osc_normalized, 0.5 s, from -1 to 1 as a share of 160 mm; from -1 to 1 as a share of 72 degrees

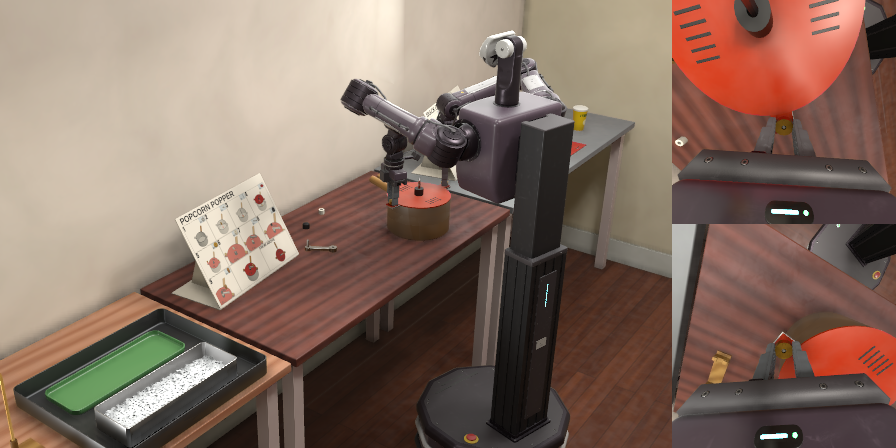R 436 -143 925, -1 0 -100, -72 70 0, 23. L 425 112 925, 0 0 -100, -97 26 0, 23. Base. Camera -1632 1949 2146, 71 -55 -43, -61 -79 0

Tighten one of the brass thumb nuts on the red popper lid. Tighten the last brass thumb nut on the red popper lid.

[0.000, 0.000, 0.000, 0.000, 0.002, -0.006, 0.23, -0.002, 0.003, 0.000, 0.000, -0.001, -0.003, 0.27, 0.000, 0.000, 0.000]
